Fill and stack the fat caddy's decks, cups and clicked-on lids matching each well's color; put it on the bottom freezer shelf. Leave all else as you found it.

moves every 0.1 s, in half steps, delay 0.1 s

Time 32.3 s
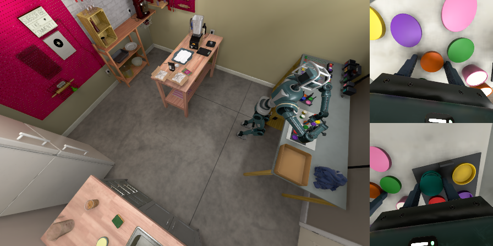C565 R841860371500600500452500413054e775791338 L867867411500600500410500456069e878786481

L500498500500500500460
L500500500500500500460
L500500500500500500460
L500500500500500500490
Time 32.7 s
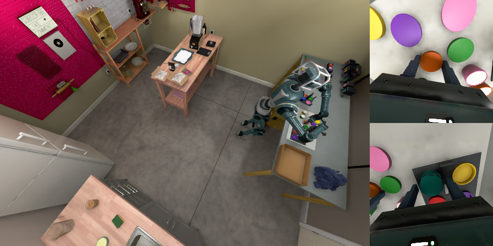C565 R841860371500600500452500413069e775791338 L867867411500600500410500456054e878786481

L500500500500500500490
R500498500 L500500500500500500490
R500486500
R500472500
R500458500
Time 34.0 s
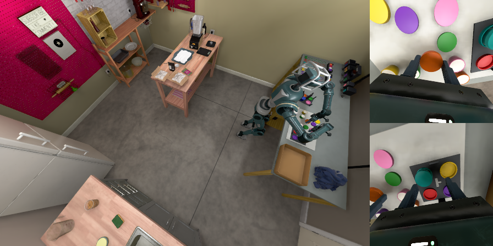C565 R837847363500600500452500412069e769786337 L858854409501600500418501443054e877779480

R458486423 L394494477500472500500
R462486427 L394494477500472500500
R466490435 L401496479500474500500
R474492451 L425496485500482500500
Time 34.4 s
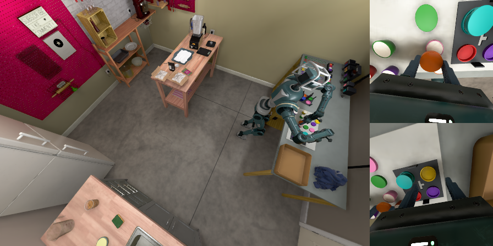C565 R828844348500600500452500413069e756786335 L836853404500600500431500428054e870776469

R481494469 L450498490500488500500
R493498485 L476498494
R499500496
L500500500
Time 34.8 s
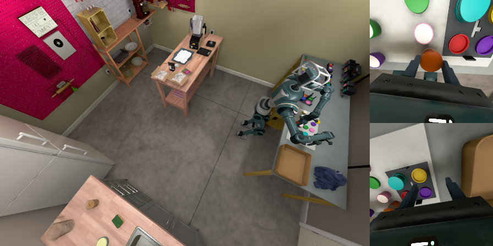C565 R825843342500600500452500413069e751786335 L826852402501600500437501423054e865776462

hold
L500502503
L499512508
R500500500 L499522514500498500500
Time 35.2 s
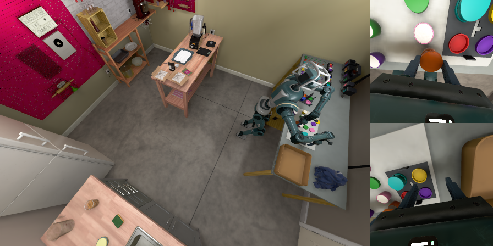C565 R825843342500600500452500413069e751786335 L826853402500600500437500423054e865776463

L501526510
L500526503e500504500
L500524500
L500522500
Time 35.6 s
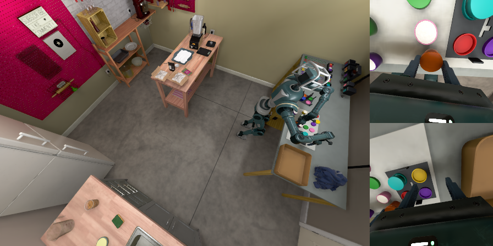C565 R825843342500600500452500412069e751786335 L826858404500600500437500422054e866778463

L500524500
L500524500
L500526500
L500534500
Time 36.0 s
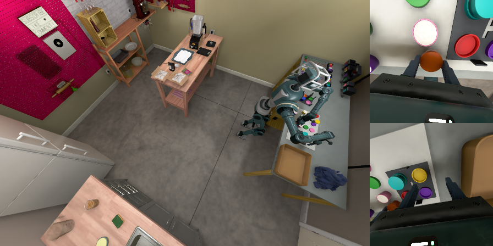C565 R825842342500600500452500412069e751786335 L826861404500600499437500422054e865780462

L500536500
L500534500
L500516500
L500500500
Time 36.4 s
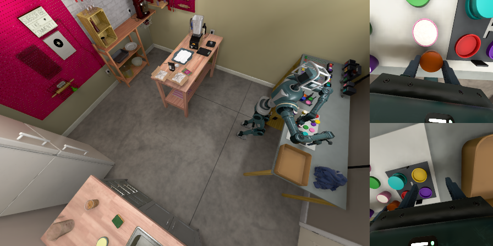C565 R825843342500600500452500413069e751786335 L826861404501600500437500422054e865780462

L500480500
L501458502
L506438513
L518432527e517456533
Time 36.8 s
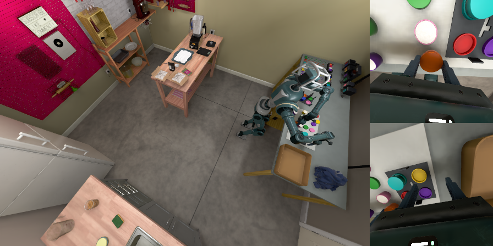C565 R825843342500600500452500413069e751787335 L826856404500600500437500422054e866778463

L535454554e533460558
L550482578e546476579
L557498593e549488592
R503500503 L559500594e544490599
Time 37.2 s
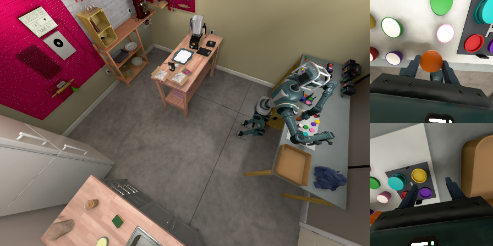C565 R825843342500600500452500413069e751786335 L834848417500600500437500422054e873771475

R512500514 L559500594e537490603
R526500528500498500500 L559500594e530494608
R546500548500496500500 L559500594e522498610
R558500563500496500500e570490506 L559500594e514500616
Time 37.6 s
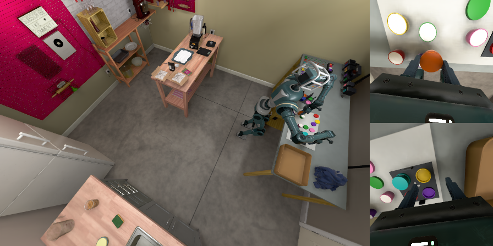C565 R829843346500600500452500412069e754786335 L847848437500600500437500422054e881769497

R566500572500494500500 L560500593e504502617
R567500574500494500500 L559500592e495506619
R569500576500494500500 L557500593e485510619
R569500576500496500500 L557500593e477514621
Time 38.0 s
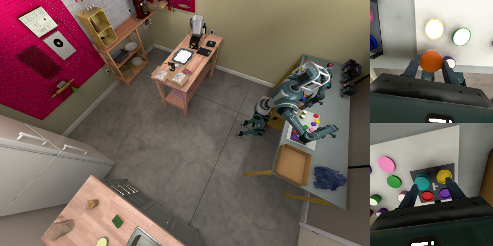C565 R843843361500600500456500410069e770785337 L859848457500600500437500422054e882770522

R570500577500494500500 L559500594e467518619
R570500577 L559500594e457520614
R570500574500494497500 L557500593e451526604
R570500574500494497500 L559498592499500498500e443530597
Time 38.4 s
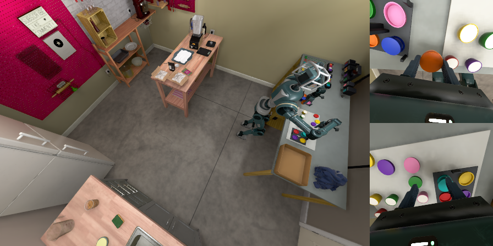C565 R858843377499600500459500409069e789784344 L871848478500600500437500422054e875774547

R572500576500494500500 L560498593
R570502577500494500500 L560500593
R567512574500494500500 L560500593
R562528568500494497500 L560500590
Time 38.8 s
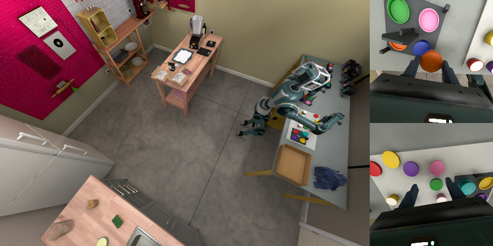C565 R873843393499600500463500407069e806784357 L883848498500600499437499422054e863781567

R553546557500494497500 L565504581
R543558545 L569508567
R530552530500498500500 L559506545
R518538519500498500500 L542506525
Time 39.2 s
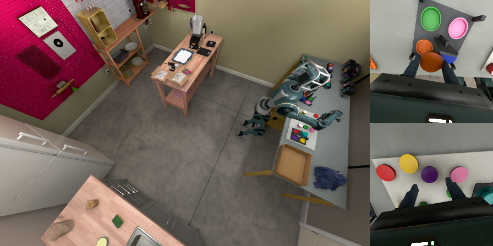C565 R884853405500600500466500406069e817790370 L897849514500600500437500422054e854786575

R508518509 L522502510
hold
hold
L499500498
hold
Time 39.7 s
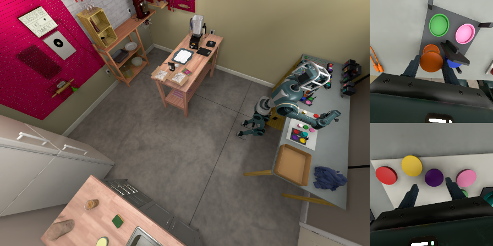C565 R885857406500600500467500406069e819792373 L901849516500600500437500422054e855786574

hold
hold
L499500498
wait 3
R498514494 L497520503
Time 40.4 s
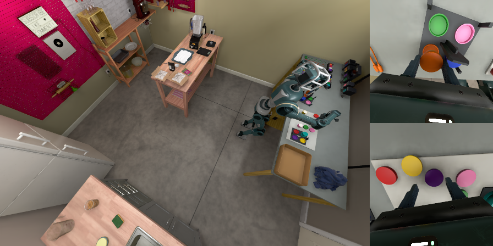C565 R885857406500600500467500406069e819792373 L901850516500600500437500422054e855786574

R495528488 L495540504
R494536490 L498550504
R496536495 L500550503
R499532498 L500542500
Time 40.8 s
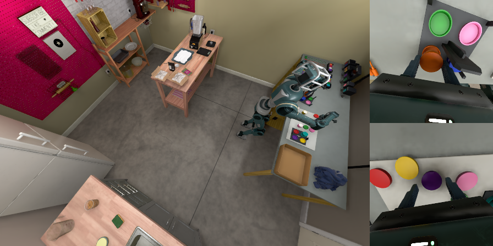C565 R884862405500600500467500406069e818795372 L900858517500600500437500422054e855787574

R502526499 L500530500
R500516500 L500516500
hold
R500500500
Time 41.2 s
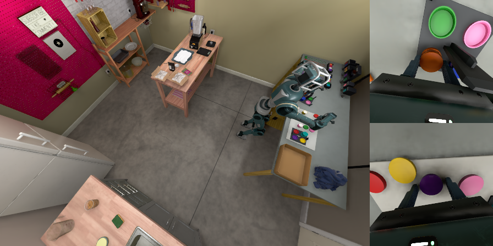C565 R884867404500600500467500406069e818798373 L900863517500600500437500422054e856787573

R500500500500500500460 L500502500500500500515
R500500500500500500460
R500500500500500500460
R502500499500500500460 L500500500
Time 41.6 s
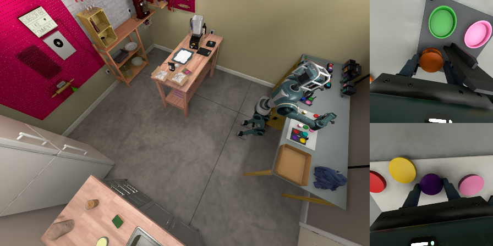C565 R884867404500600500467500406055e818798373 L900863517500600501437501422068e856787573

R502500499500500500490
R500500500500500500490
R498496501500500500490 L500498500
R500482500 L500486500
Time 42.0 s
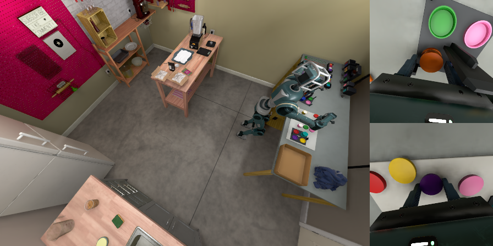C565 R884867404500600500467500406054e818798373 L900863517500600500437501422069e856787573

R498464501 L500470500
R492448506500502500500 L500456500
R482440515500504500500 L498450501
R461454535500506500500 L498456501
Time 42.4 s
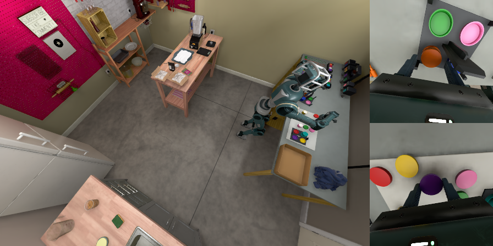C565 R883858405500600500466500406054e818794372 L900856517500600500437500422069e855787574

R440478556500508500500 L500468500
R429494565501510502500 L500484500
R428496566501508502500
R428496566501508502500
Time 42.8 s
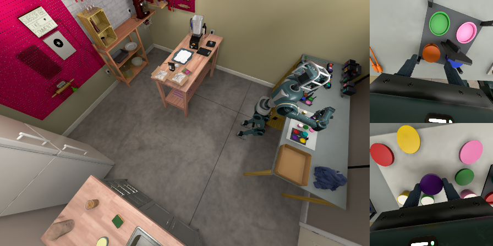C565 R871854417500600500461500408054e816790368 L900851517500600500437500422069e854787575

R426496567500508500500
R426498567500508500500
R428498566501508502500e513492515
R432496562501506502500
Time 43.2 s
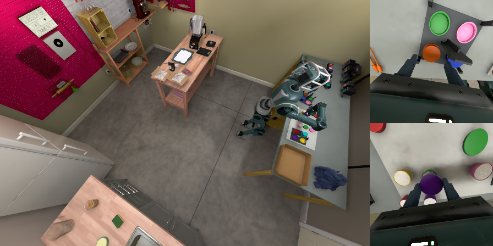C565 R856853431501600500455500411054e816789368 L900851517500600500437500422069e854787575

R438496557501506502500
R452498543
R469498529501504502500
R486500514
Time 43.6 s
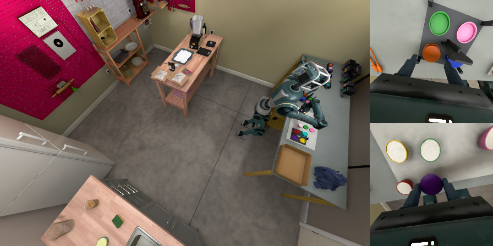C565 R844852442500600500452500412054e818788372 L900851517500600500437500422069e854787575

hold
R500500500
hold
R500500500
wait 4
R492512506
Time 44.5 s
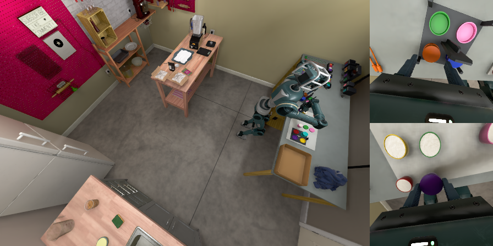C565 R843852443500600501451500413054e819788373 L900851517500600500437500422069e854787575

R485522510
R488526507
R494524502
R500524500
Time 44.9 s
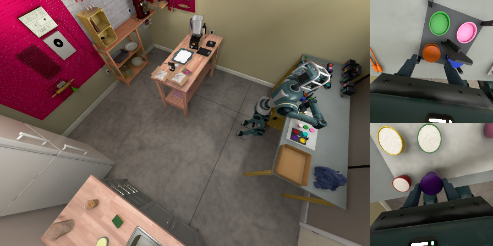C565 R841856444500600500451500413054e819790374 L900851517500600500437500422069e854787575

R500524500
R500524500
R500524500 L500496500
R502526499 L491486495
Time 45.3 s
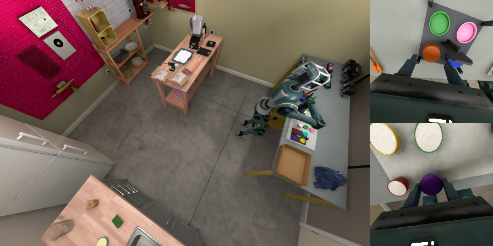C565 R841860444500600500451500413054e819793374 L900851517500600500437500422069e854787575

R502534499 L479478484
R502536499 L456484464500498500500
R500532500 L440492444500496500500
R500516500 L444498421500496503500
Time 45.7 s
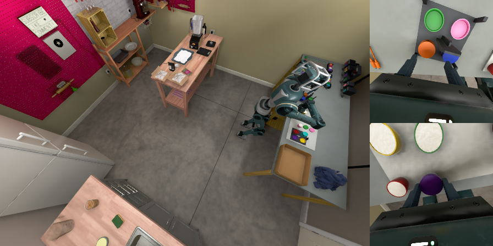C565 R841861444501600500451500413054e819793374 L895847513501600500438501422069e854786575

R500498500 L460502406500496503500e559470445
R500480500 L471502397e569460429
R499458498 L475498396500496500500e568460419
R494438487 L474498394500496500500e564466412
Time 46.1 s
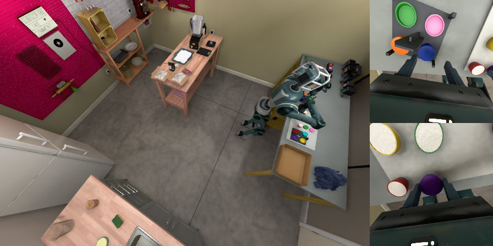C565 R841860445500600500451500413054e819793374 L886847494500600500440500420069e864781565

R491432471 L475500393498496501500e558472404
R481452440 L477500394498496501500
R472480414498500501500 L477500394500496500500
R465496399 L475500393500496500500
